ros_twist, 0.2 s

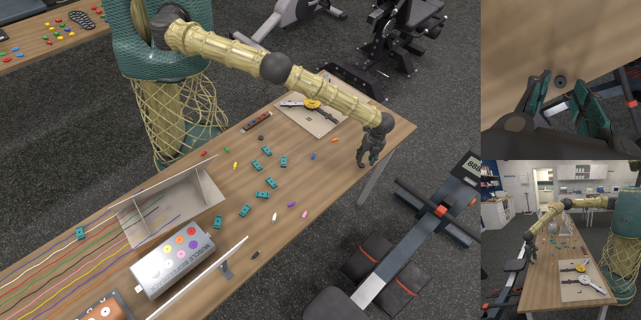R 989 -422 58, 0 0 -100, 99 12 0, 44. Base. Camera 605 -1424 1232, -11 60 -79, 98 19 0

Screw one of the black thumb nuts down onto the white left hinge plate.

twist: {linear: {x: -0.004, y: 0.002, z: -0.102}, angular: {x: 0.00, y: 0.00, z: 0.00}}
gripper: {position: 0.038}
cmd_vel: {linear: {x: 0.000, y: 0.000}, angular: {z: 0.00}}
